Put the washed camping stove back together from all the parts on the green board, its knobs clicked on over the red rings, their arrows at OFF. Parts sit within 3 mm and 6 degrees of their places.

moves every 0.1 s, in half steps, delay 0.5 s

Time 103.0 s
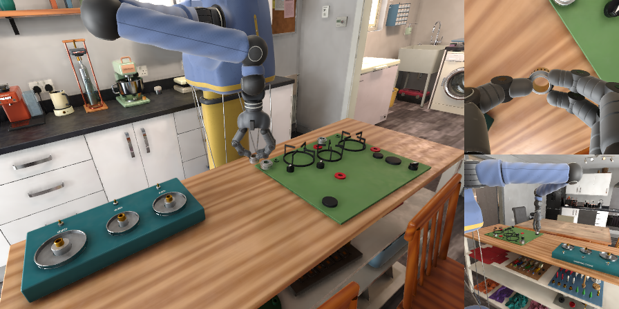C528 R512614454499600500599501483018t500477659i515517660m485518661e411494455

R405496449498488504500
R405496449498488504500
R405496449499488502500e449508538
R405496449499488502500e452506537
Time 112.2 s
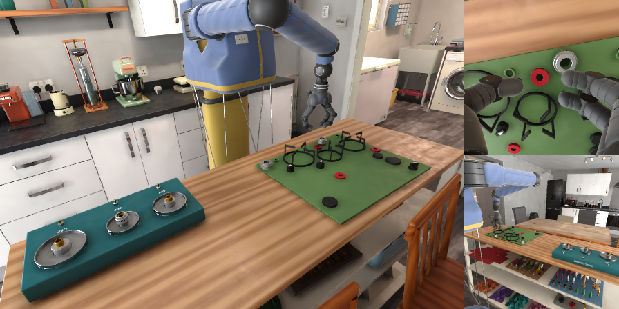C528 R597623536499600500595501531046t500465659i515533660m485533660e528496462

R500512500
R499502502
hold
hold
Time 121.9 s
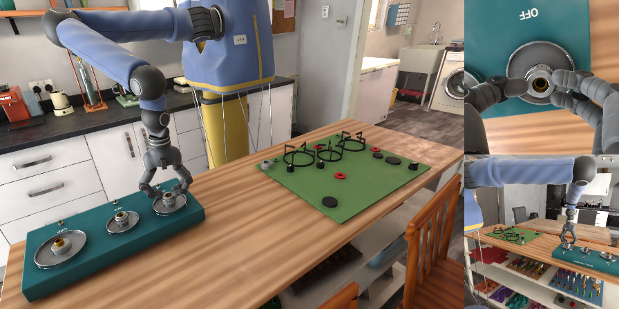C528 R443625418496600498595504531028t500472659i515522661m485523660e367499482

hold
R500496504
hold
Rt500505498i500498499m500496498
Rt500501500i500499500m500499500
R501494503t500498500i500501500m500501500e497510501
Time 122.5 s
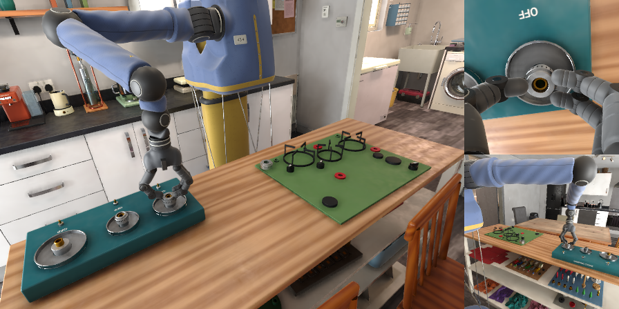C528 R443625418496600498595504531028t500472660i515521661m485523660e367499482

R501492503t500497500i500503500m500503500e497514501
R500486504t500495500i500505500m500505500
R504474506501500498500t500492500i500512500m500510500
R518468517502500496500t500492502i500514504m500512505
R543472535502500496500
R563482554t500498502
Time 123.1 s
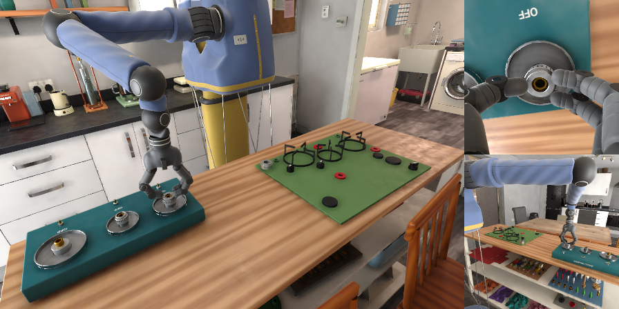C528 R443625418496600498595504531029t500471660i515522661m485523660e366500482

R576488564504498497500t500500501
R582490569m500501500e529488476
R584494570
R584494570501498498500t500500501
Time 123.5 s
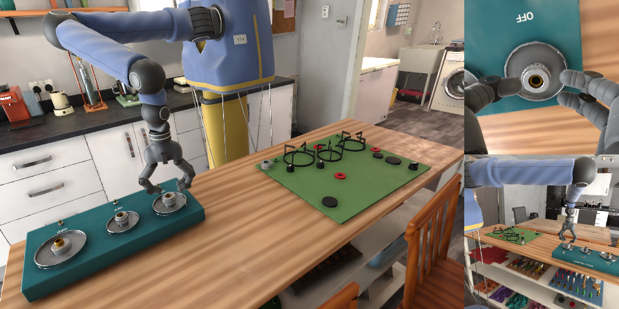C528 R445620420498600498595502531050t500462661i515534663m485534663e365501483

R583496572501496498500
R583496572e553488463
R584498570
R584496570501496498500
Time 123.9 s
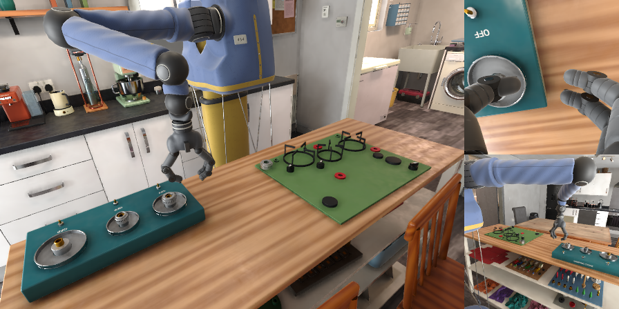C528 R462618433499600500595501532053t500462662i515537665m485537665e369499480

R583498572
R584496570e577490458
R582498571502498501500e582486457
R582498569500496500500e583492459
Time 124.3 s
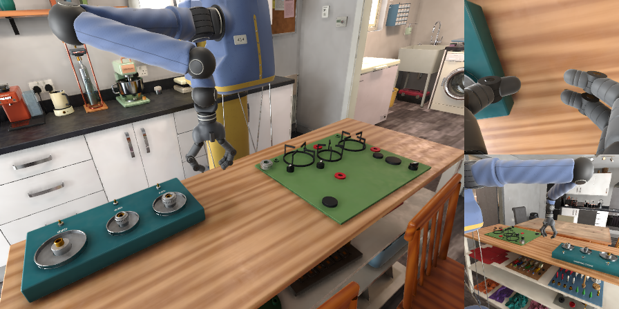C528 R479618448500600499594501534054t500461663i515537665m485537665e379497472

R584504570501496498500e588500462
R582510569e594502464
R581514568500498500500
R579524568500496500500
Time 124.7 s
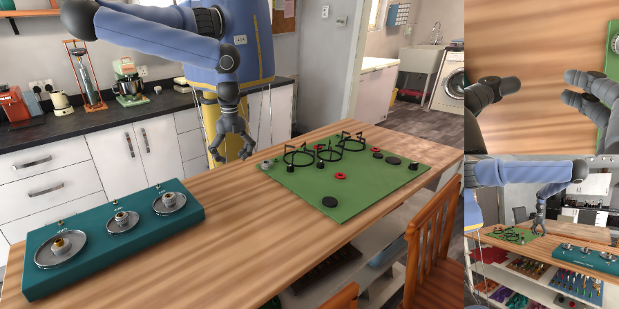C528 R497618463500600499594501535054t500461663i515537665m485537665e395494462

R574540563
R558550551e579536482
R534554531e544538490
R515546516e520536496
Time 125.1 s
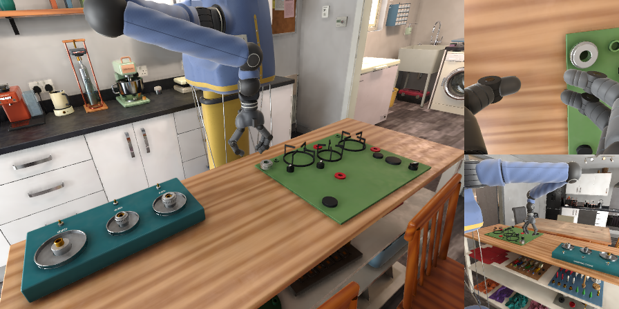C528 R515620477500600500593501537054t500461663i515537665m485537665e417493453

R506534507e503528499
R500518504e496516500
hold
hold
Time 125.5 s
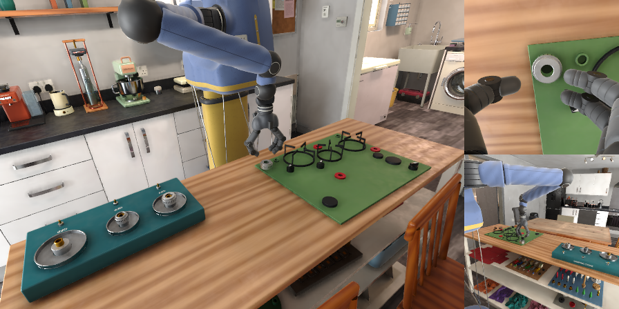C528 R529630489499600500592501539054t500461663i515537665m485538665e440498447

hold
R501498503
hold
hold
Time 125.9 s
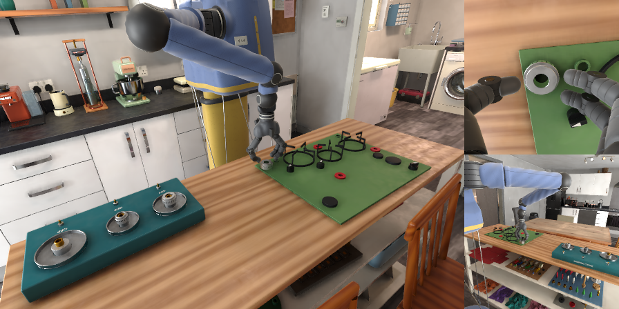C528 R530636490499600500592501539054t500461663i515537665m485538665e444503446

R499498502
hold
hold
hold
R501506503t500505495i500495495m500495495
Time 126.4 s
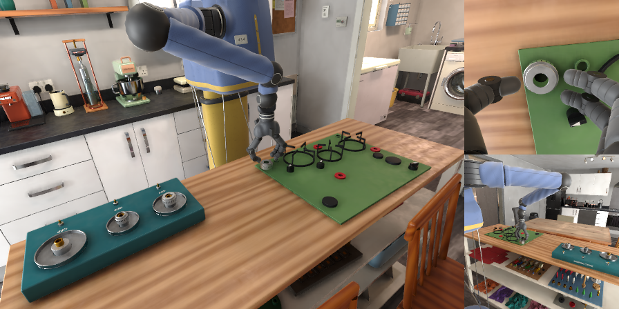C528 R530636490500600500592500539054t500461663i515537665m485538665e444503446

R501512503
R498514504
R499512502i500497499m500497499
R501510503i500495500m500495500
R501506503t500501500
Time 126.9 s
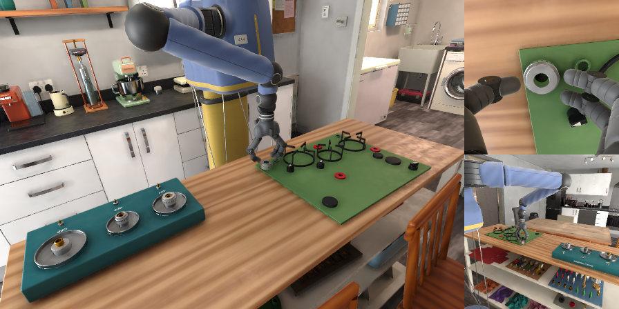C528 R530637490500600500592500539051t500463662i515536664m485536663e444504446

Rt500502500i500495500m500495500
Rt500506500i500495500m500495500
Ri500495500m500501500
Rt500501500i500499500m500499500
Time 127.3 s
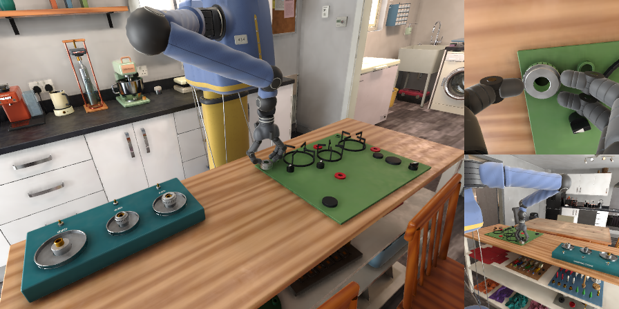C528 R530640490500600500592500539043t500466658i515532660m485532660e444506446

Rt500502499i500497499m500497499
Rt500504498i500495498m500495498
Ri500496498
Rt500505498i500495498m500495498
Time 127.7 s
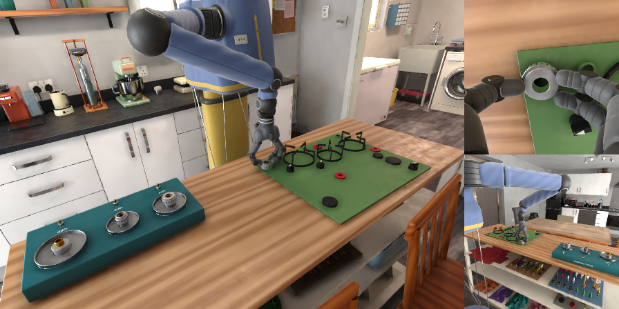C528 R530641490500600500592500539036t500468659i515527660m485527660e444507446

Rt500506498
R501496503
R501492503m500494498
R501478503
R499460502
R495434497e471458504
R486416491t500507497i500494497e461444508
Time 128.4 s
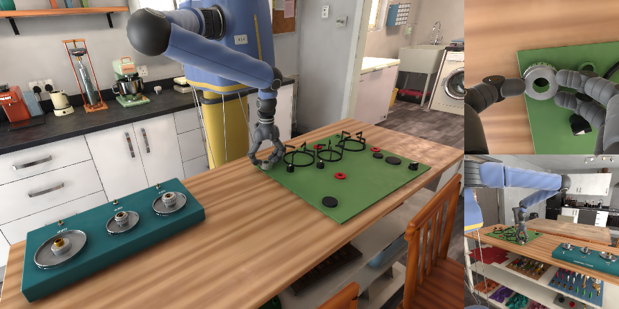C528 R530641490500600500592500539036t500468659i515527661m485528660e444506446

R468410479m500494498e432442514
R450416466e406452522
R434432452e393464530
R424450445e386478535
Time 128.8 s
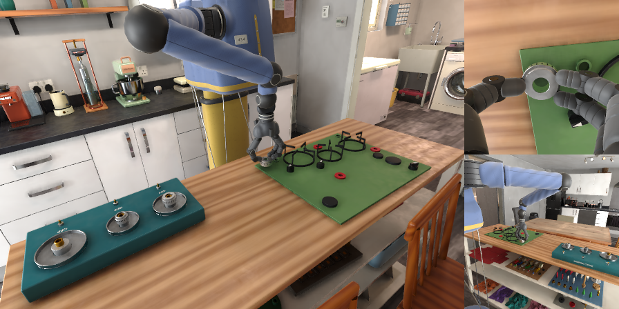C528 R529635489500600500592500539036t500468659i515526661m485527660e443504446

R418464440e384492541
R416474439e387502544
R414486438e397510547
R414490438e400514548
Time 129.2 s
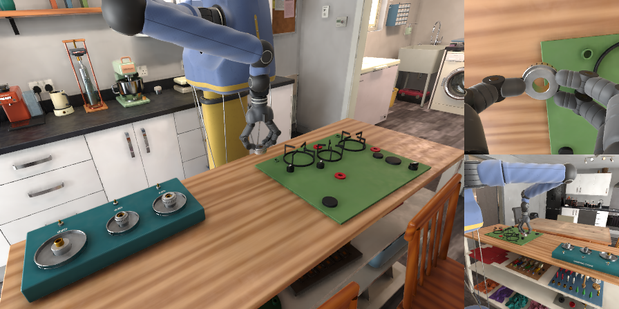C528 R521617483500600500592500539036t500468659i515526660m485527660e430492449

R414494438e411518549
R412496437498500504500e414518548
R412498437e425520547
R412498437e430518547
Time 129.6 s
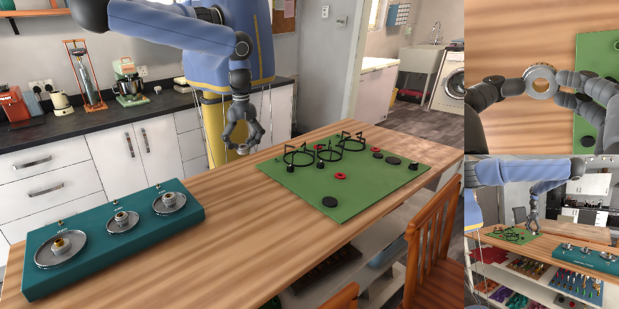C528 R503611470500600500592500539036t500468659i515526660m485527660e406489458

R413498435497500501500
R412496437
R414498438
R415496436
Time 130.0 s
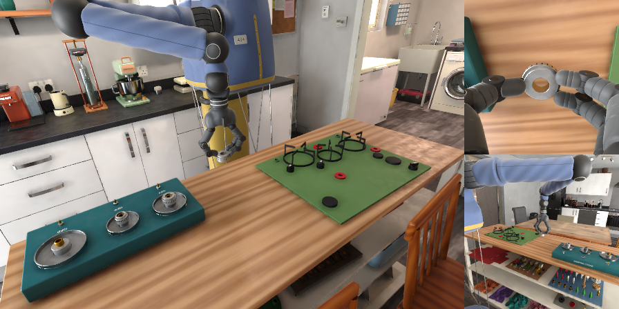C528 R484610455499600500592501539036t500468659i515526660m485527660e386492468

R415496436
R415496436496500503500
R412496437
R412496437e480506524
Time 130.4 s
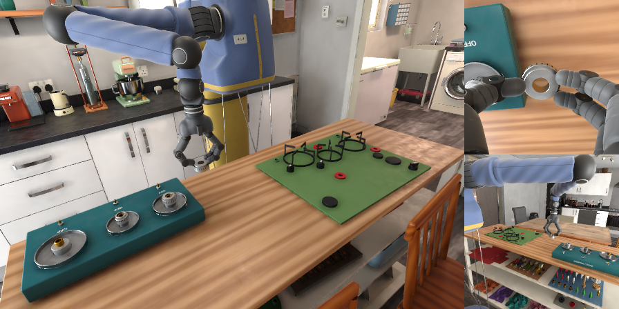C528 R463611439500600500592501539036t500468659i515526660m485527660e368498481

R412496437e485500517
R415494436e490504511
R414496438
R412496437498500504500
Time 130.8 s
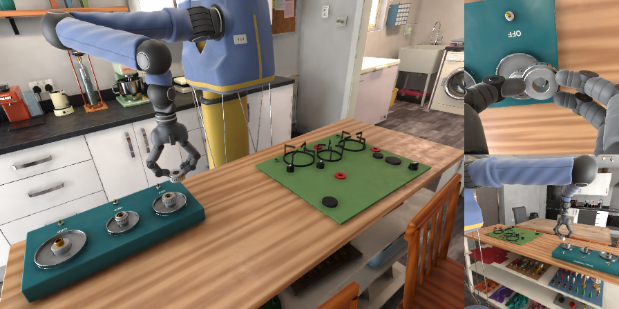C528 R447611427499600499592501539036t500468659i515526660m485527660e362501486

R413496435
R416496434496500503500
R415496436
R414496438
